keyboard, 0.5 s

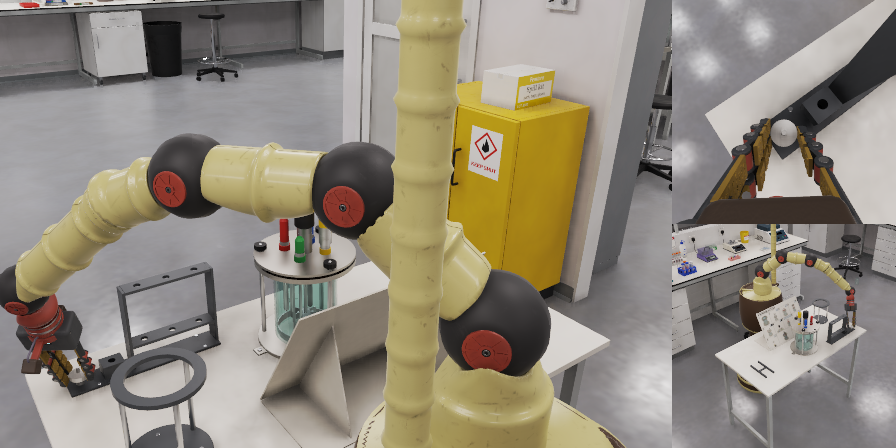R -501 770 1003, 1 91 41, 100 -1 1, 35. Base. Camera 810, 0 41 91, 100 -1 0

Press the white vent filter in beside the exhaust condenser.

> r1 x35
